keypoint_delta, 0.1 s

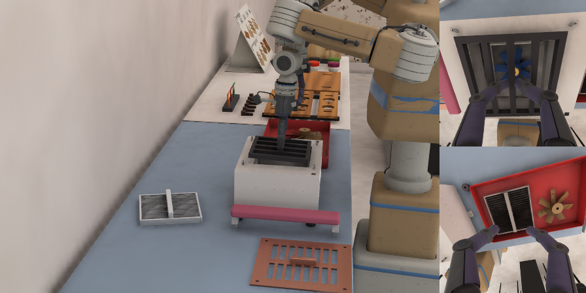R 242 622 2086, 0 100 0, 42 0 91, 48, tips 0 -33 146, 0 32 146. L 169 650 1772, -5 100 -3, 17 4 98, 6, tips 0 11 145, 0 -12 146. Base. Camera 1576, 0 35 94, 100 0 0

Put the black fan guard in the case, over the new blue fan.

R500500500498500496502500504t500499500i500501500 L500505503499500491501500503t500485493i500522490 B500500500
